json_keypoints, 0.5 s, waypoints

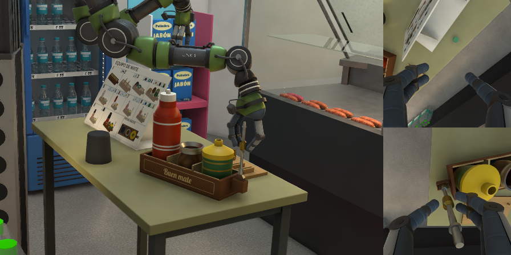R 616 -388 169, -8 10 -99, -60 79 13, 28, tips 0 -23 145, 12 22 146, -12 22 147. L 502 234 343, 0 0 -100, 46 89 0, 64, tips 0 41 146, 12 -40 147, -12 -40 147. Base. Camera 247 -1935 666, 13 95 -28, 99 -13 5
{"right": {"points": [625.5, -399.9, 288.2, 630.1, -406.6, 166.1, 601.4, -368.5, 172.3], "thumb": [0.0, -23.0, 144.9], "index": [11.5, 22.1, 146.3], "middle": [-11.5, 22.3, 146.7]}, "left": {"points": [501.6, 234.2, 462.9, 521.2, 270.8, 342.7, 482.3, 196.7, 343.0], "thumb": [0.0, 41.1, 145.8], "index": [11.5, -39.8, 146.7], "middle": [-11.5, -39.6, 146.9]}, "base": [0.0, 0.0, 0.000]}

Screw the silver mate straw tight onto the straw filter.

{"right": {"points": [629.3, -394.5, 289.2, 638.2, -397.8, 167.2, 595.1, -377.6, 173.0], "thumb": [0.0, -23.4, 144.9], "index": [11.5, 22.2, 146.3], "middle": [-11.5, 22.5, 146.6]}, "left": {"points": [502.4, 234.6, 462.5, 522.1, 271.3, 342.3, 482.9, 196.8, 342.6], "thumb": [0.0, 41.3, 146.1], "index": [11.5, -39.5, 146.7], "middle": [-11.5, -40.0, 146.9]}, "base": [0.1, 0.2, 0.000]}
